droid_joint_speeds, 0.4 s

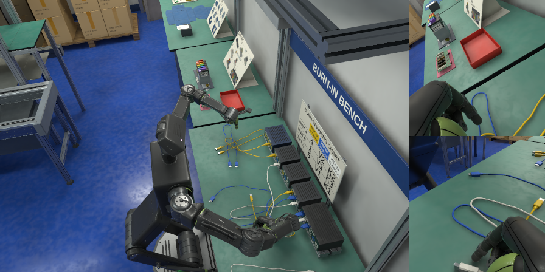R joints 85 41 -116 73 -41 86 103, 374 -235 18, -54 -17 -82, -28 96 -1, 11, tips 15 29 124, 15 65 126, 6 43 75, -10 40 66, -21 39 60. L joints 114 66 -115 118 -114 106 -40, 429 401 172, 17 1 -99, 0 -100 -1, 11, tips 15 -28 125, 15 -66 125, 6 -43 74, -10 -40 66, -21 -39 60. Torso joints 386. Base. Camera 103 -976 1498, 7 71 -70, 98 -17 -8

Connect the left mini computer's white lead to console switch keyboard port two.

[-0.02, -0.01, 0.00, -0.01, 0.00, -0.01, -0.01, 0.94, 0.000, 0.011, 0.001, 0.003, -0.015, 0.000, 0.000, 0.000, 0.000, 0.000, 0.000, 0.000, 0.000, 0.000, 0.000, 0.00, 0.00, 0.00, 0.00, 0.00, 0.00, 0.00, 0.88, 0.000, 0.000, 0.000, 0.000, 0.000, 0.000, 0.000, 0.000, 0.000, 0.000, 0.000, 0.000, 0.000, 0.000, 0.000, 0.000, 0.000, 0.000, 0.000]
